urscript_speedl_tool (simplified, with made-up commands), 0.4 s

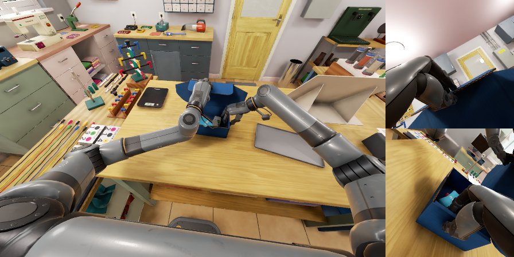R 184 498 452, -16 99 2, -97 -16 19, 4, tips 16 34 123, 24 54 124, 6 55 124, -13 56 121. L 75 332 506, 33 45 83, -9 89 -45, 8, tips 15 -33 124, 24 -55 126, 6 -59 126, -14 -59 125. Base. Head 7 50. Camera 564, 0 77 64, 100 0 0

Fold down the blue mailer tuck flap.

right: speedl(in_tool([0.000, 0.002, 0.009, 0.00, 0.00, 0.00]), a=5)
right: rq_move(255)
right: set_thumb([0.001, 0.000, -0.002])
right: set_index([0.000, -0.002, -0.002])
right: set_middle([0.000, 0.000, 0.000])
right: set_ring([0.000, 0.000, 0.000])
left: speedl(in_tool([0.003, 0.050, 0.008, -0.39, 0.04, -0.03]), a=5)
left: rq_move(221)
left: set_thumb([0.002, 0.018, 0.000])
left: set_index([0.002, -0.023, -0.001])
left: set_middle([0.000, -0.019, 0.000])
left: set_ring([-0.001, -0.018, -0.002])
set_base([0.000, 0.000, 0.000])
set_head([0.00, 0.00])
